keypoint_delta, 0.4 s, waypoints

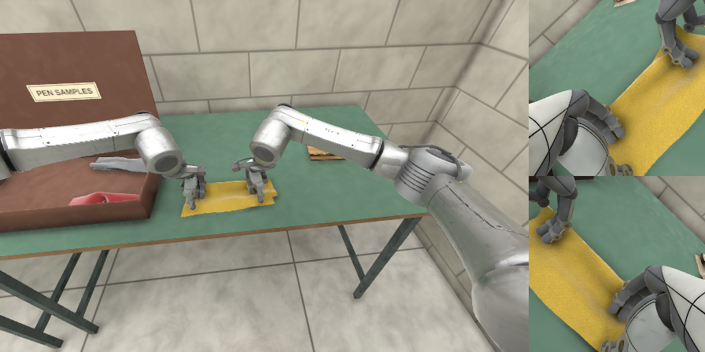R -22 530 481, 8 97 -23, -32 24 92, 36, tips 14 25 134, 26 77 135, 7 76 135, -11 43 71. L -204 530 456, -2 97 -23, -7 -23 -97, 36, tips 14 -25 134, 26 -77 136, 7 -77 136, -11 -43 71. Base. Camera 1373, 0 69 73, 100 0 0

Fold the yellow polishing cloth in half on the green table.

R500503501502498494499501502t500500500i500501500m500501500r500500500 L500505500499497493499500502t500501500i499500500m499500500r500500500 B410500501
